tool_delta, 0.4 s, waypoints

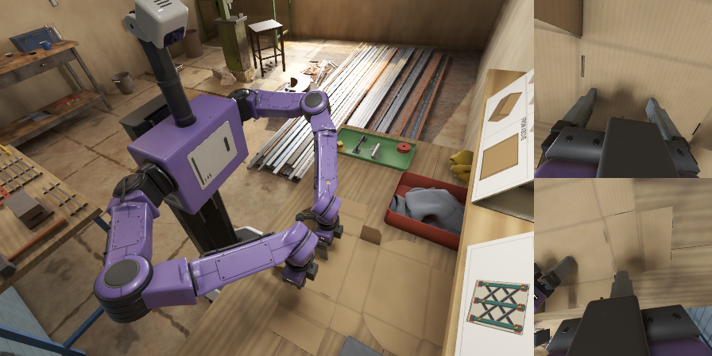R 4 704 286, 0 100 0, -49 0 -87, 0. L 114 799 445, 8 100 -4, -48 0 -88, 90. Base. Camera 815, -9 71 70, 99 13 0

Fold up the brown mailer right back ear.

R583545540500500500501 L498498516500499500501 B500500500
